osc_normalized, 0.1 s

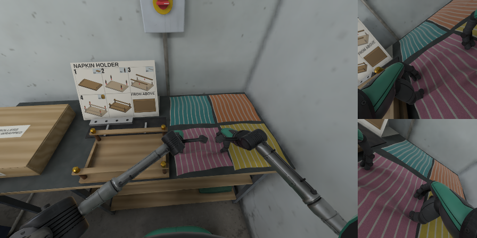R 463 -230 16, 1 13 -99, 100 0 1, 39, tips 15 19 125, 24 72 125, 7 75 125, -10 40 66, -22 39 59. L 464 -42 15, -1 -10 -99, -100 0 1, 29, tips 16 -28 123, 23 -70 125, 6 -74 124, -10 -40 65, -21 -39 58. Base. Head -4 44. Camera 101 -6 593, 69 -5 -73, -7 -100 0

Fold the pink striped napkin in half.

[-0.011, 0.000, 0.000, 0.001, 0.004, 0.003, 0.90, 0.004, 0.054, -0.019, 0.000, -0.029, -0.010, -0.003, -0.030, -0.010, 0.000, 0.000, -0.006, 0.000, 0.000, -0.006, -0.009, -0.002, 0.002, 0.000, 0.000, 0.000, 1.00, 0.000, 0.000, 0.000, 0.000, 0.011, -0.003, -0.003, 0.008, -0.002, 0.000, 0.000, -0.008, 0.003, -0.002, -0.009, 0.000, 0.000, 0.000, 0.000, 0.000]
